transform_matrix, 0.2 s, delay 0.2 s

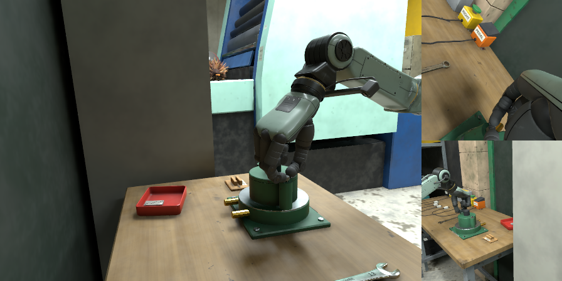R 691 154 915, 4 -9 -99, 90 44 0, 0, tips 22 42 128, 25 69 131, 8 52 82, -13 48 74. Camera 896 643 1110, -14 -97 -21, -99 15 -5
matrix: -0.434 0.900 0.044 0.691 0.895 0.436 -0.092 0.154 -0.102 -0.001 -0.995 0.915; gripper: 0.000; thumb: 0.022 0.042 0.128; index: 0.025 0.069 0.131; middle: 0.008 0.052 0.082; ring: -0.013 0.048 0.074

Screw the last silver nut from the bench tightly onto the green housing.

matrix: 0.107 0.994 -0.012 0.689 0.988 -0.107 -0.108 0.153 -0.108 0.000 -0.994 0.914; thumb: 0.023 0.048 0.125; index: 0.026 0.063 0.127; middle: 0.008 0.052 0.077; ring: -0.013 0.050 0.069
